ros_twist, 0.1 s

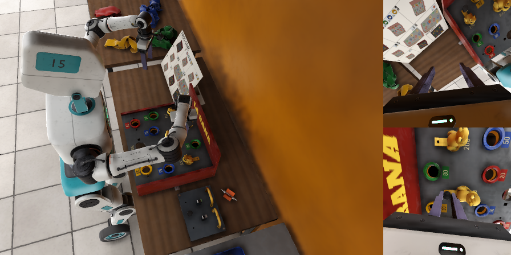R 497 0 144, 1 1 -100, -100 10 -1, 25. L 400 371 329, 0 0 -100, -50 -87 0, 80. Base. Camera 228 -768 1400, 21 52 -83, 95 -30 6

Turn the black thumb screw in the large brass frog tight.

right_twist: {linear: {x: 0.000, y: 0.000, z: 0.000}, angular: {x: 0.00, y: 0.00, z: 0.00}}
right_gripper: {position: 0.036}
left_twist: {linear: {x: 0.000, y: 0.000, z: 0.000}, angular: {x: 0.00, y: 0.00, z: 0.00}}
left_gripper: {position: 0.080}
cmd_vel: {linear: {x: 0.000, y: 0.000}, angular: {z: 0.00}}
